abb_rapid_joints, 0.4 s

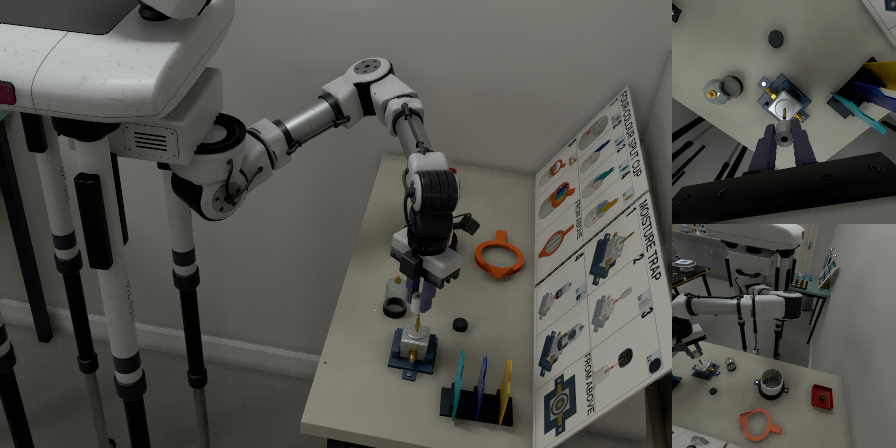R joints -51 105 82 122 -107 -89 -125, 629 -84 130, 0 1 -100, 80 -60 -1, 20. Torso joints 619. Base. Camera 635 -1119 1037, -12 80 -59, 98 18 4
MoveAbsJ [-50.8,105.3,81.6,121.6,-107.5,-89.4,-125.3], vmax, fine, tool0;
g_MoveTo 20.0;
Set_torso [618.6];
Set_base [0.0,0.0,0.0];

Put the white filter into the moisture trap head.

MoveAbsJ [-51.1,104.8,82.5,121.9,-106.3,-88.9,-125.1], vmax, fine, tool0;
g_MoveTo 0.3;
Set_base [-0.1,-0.1,0.0];
